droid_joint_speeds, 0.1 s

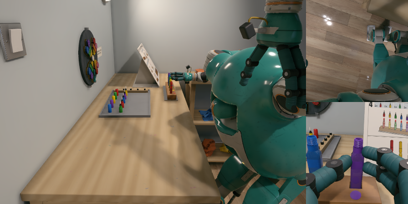R joints -54 40 40 85 -150 -57 -48, 104 -731 81, 97 -26 0, -26 -96 11, 11, tips 0 -14 145, 12 14 146, -12 14 146. L joints 170 105 -82 131 -35 116 -17, 242 285 309, 0 0 -100, 0 -100 0, 126, tips 0 75 145, 12 -74 147, -12 -74 147. Torso joints 360. Base. Camera 580 645 441, -23 -91 -35, -97 25 0

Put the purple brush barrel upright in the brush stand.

[0.00, 0.00, 0.00, 0.00, 0.00, 0.00, 0.00, 0.88, 0.000, -0.022, 0.013, 0.000, 0.019, 0.001, 0.000, 0.019, 0.001, 0.00, 0.00, 0.00, 0.00, 0.00, 0.00, 0.00, 0.00, 0.000, 0.000, 0.000, 0.000, 0.000, 0.000, 0.000, 0.000, 0.000, 0.000, 0.000, 0.000, 0.00]
